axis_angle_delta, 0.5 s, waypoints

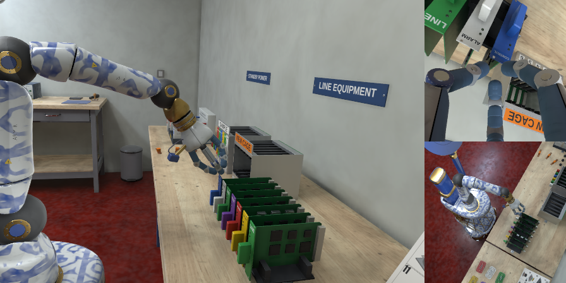R 538 79 153, 60 -2 -80, 4 100 0, 18, tips 0 -17 146, 15 8 147, -15 8 147. Base. Camera 313 -689 432, 25 94 -25, 97 -24 5

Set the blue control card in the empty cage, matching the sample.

position: 3.7 0.6 0.5; rotation: 0.20 -0.95 0.23 2.9; gripper: 1.8; thumb: 0.0 0.0 0.0; index: 0.0 0.0 0.0; middle: 0.0 0.0 0.0
base: 0.0 0.0 0.0
